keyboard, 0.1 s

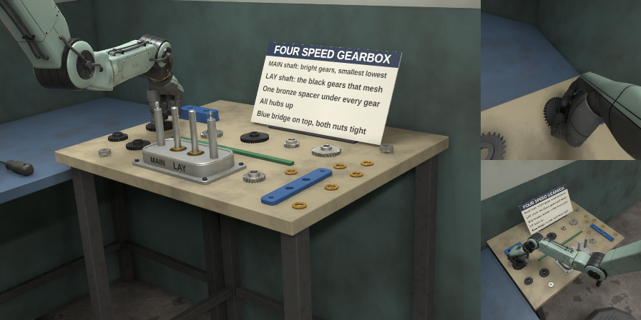R -248 488 1780, -12 99 3, 22 -1 98, 9, tips 23 37 128, 24 76 130, 8 53 81, -13 49 72. Base. Camera 494, -2 32 95, 100 6 0

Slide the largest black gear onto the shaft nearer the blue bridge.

> r1 w1 x9
